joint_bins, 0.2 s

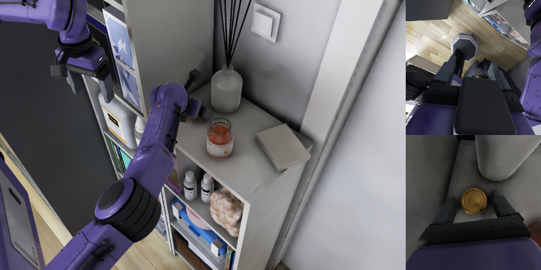R joints 110 -13 63 53 91 50 19, 640 190 21, 52 38 -77, 59 -81 0, 80. L joints 159 47 59 109 2 -124 137, 371 191 212, 0 0 -100, 64 -77 0, 78. Torso joints 789. Camera 311 -475 772, 31 57 -76, 88 -48 0

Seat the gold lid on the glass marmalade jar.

128 128 128 129 128 128 128 66 128 128 128 128 128 128 128 212 128
